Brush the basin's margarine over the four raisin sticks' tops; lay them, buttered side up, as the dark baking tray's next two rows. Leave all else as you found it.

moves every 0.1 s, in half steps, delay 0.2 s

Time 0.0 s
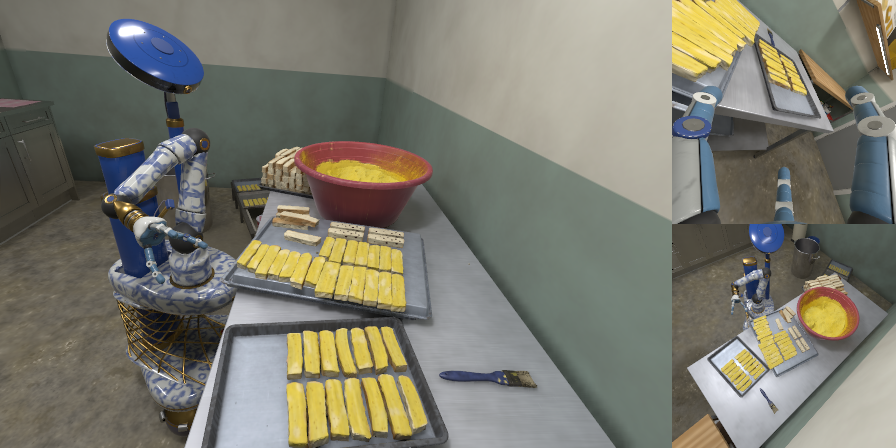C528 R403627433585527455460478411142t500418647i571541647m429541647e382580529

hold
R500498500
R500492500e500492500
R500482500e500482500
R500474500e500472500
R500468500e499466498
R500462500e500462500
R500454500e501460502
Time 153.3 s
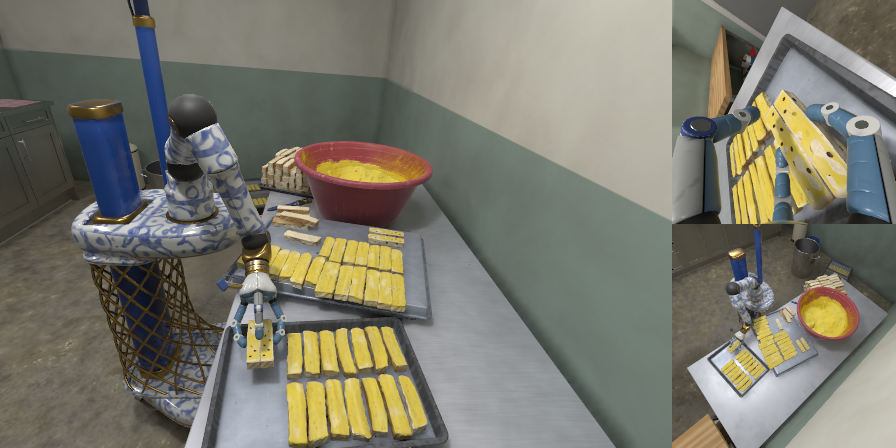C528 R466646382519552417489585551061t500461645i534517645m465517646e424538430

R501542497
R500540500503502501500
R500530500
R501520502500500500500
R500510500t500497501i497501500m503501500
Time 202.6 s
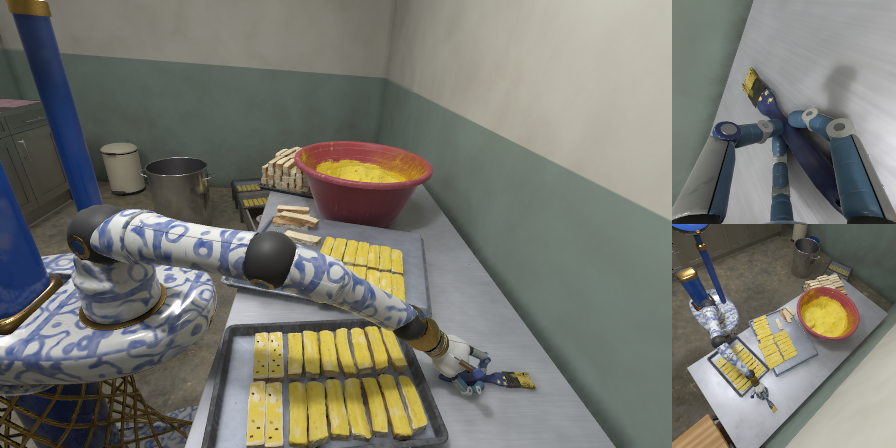C528 R592663379577564502436577499015t500489641i518504645m482504645e476579364

R503488501t500479504i512511501m488512501
R501484502t500478503i514512501m486513501
R500476500t500484502i510509501m490509501
R501464497
R502458499t500496501
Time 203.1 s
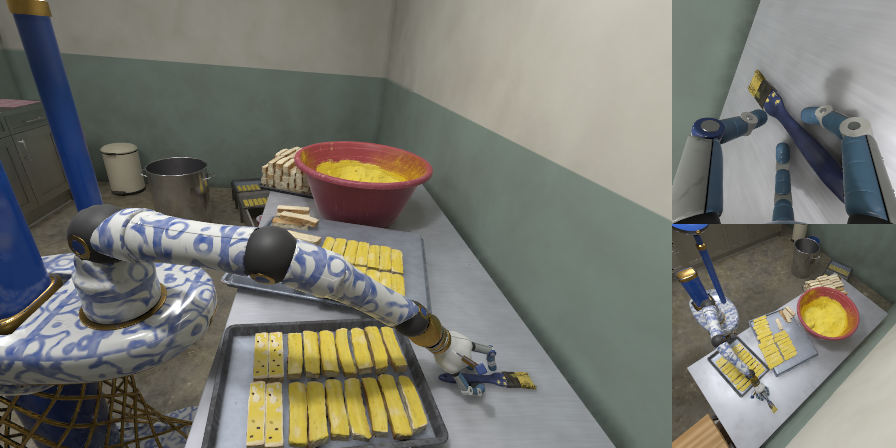C528 R593659379577564502436577499055t500465646i532517646m469517646e476576364

R501472502m499501500
hold
Ri500501500
hold
hold
hold
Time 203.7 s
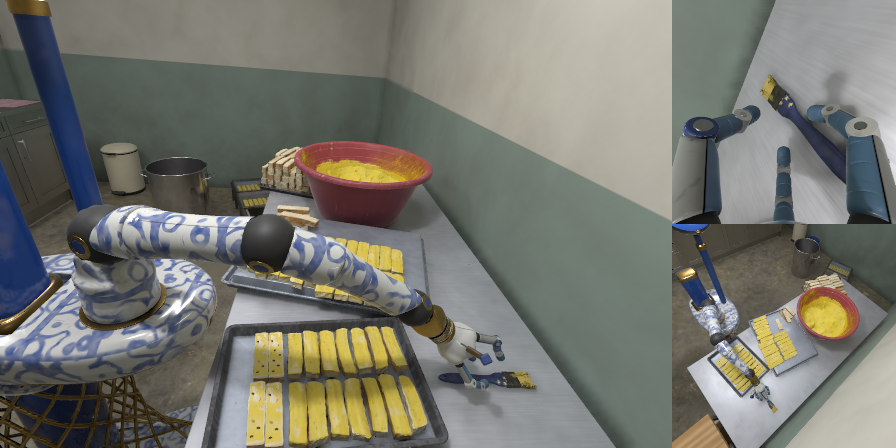C528 R593653379577564502436577499062t500461647i533519646m466519647e475572364

hold
R497476499t500494500i505503500m495503500
R494452500t500489500i510506500m490506500
R481434500t500485500i513508500m487508500
R467426502
R449426499i506503500
R436432500
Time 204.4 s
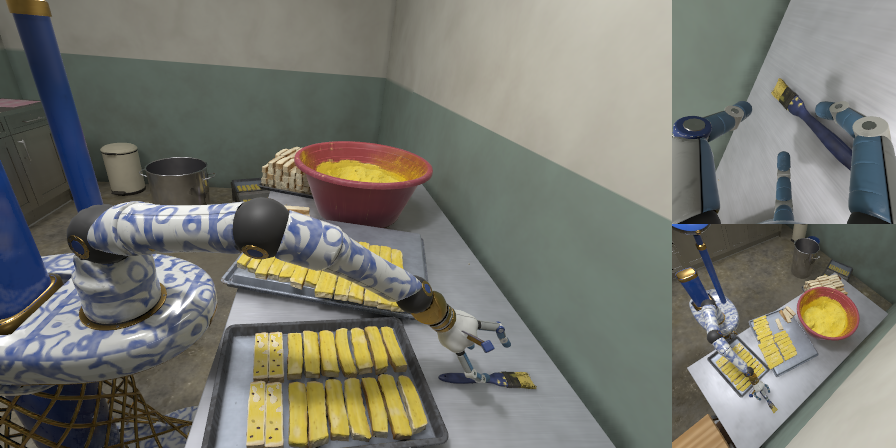C528 R589640379577564502436577499089t500447647i545526647m455526647e472559362

R432440501
R435450502
R443460501
R454468502
R468476499
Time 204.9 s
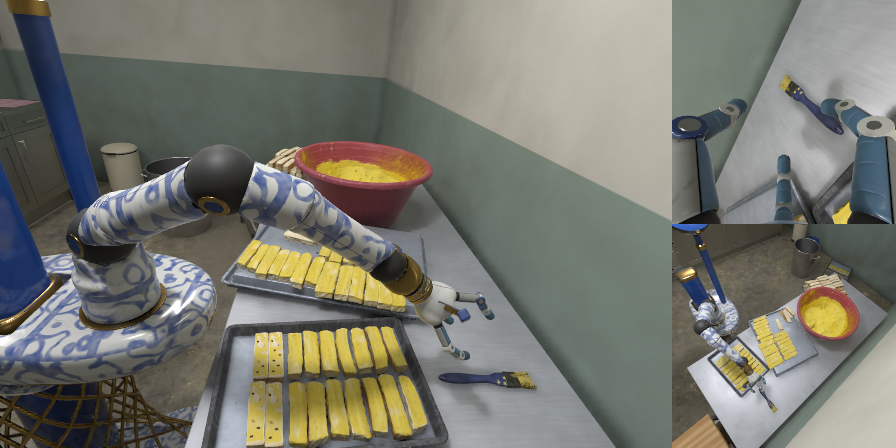C528 R573624379577563502437577499093t500445647i547527647m453527647e460540356

R478484499
R488494502
hold
R500500500
hold
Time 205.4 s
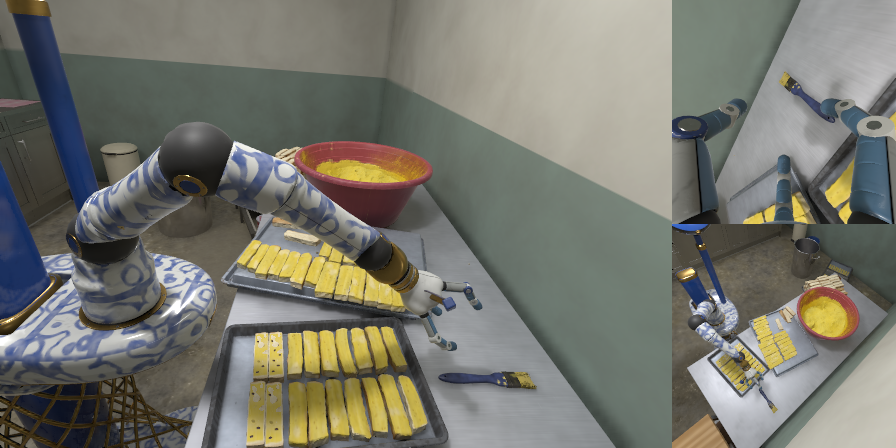C528 R568620379577564502436577499093t500445647i547527647m453527647e456535355

hold
hold
hold
hold
hold
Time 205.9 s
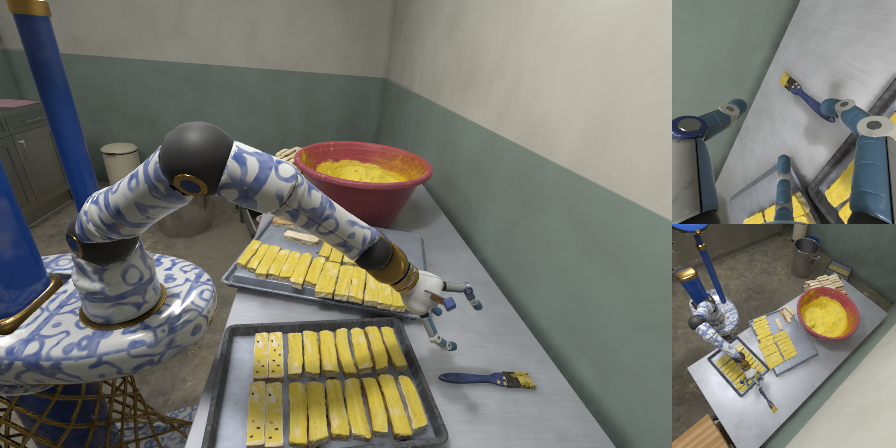C528 R568620379577564502436577499093t500445647i547527647m453527647e456535355

hold
hold
hold
hold
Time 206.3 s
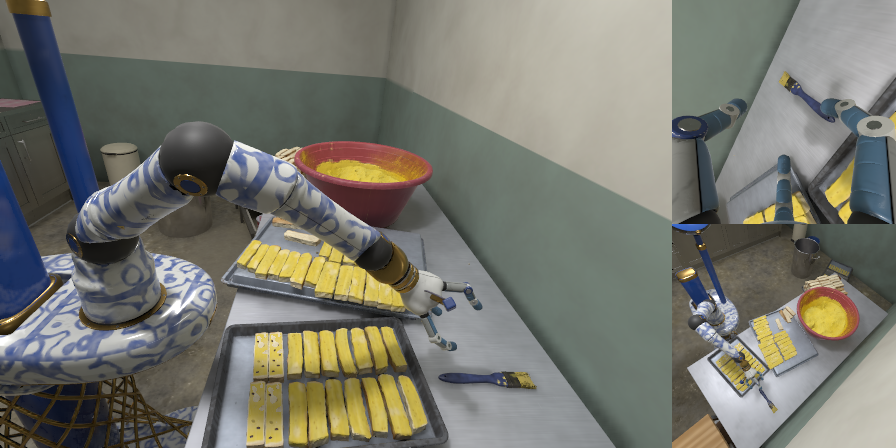C528 R568620379577564502436577499093t500445647i547527647m453527647e456535355

hold
hold
hold
hold
hold
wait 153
done
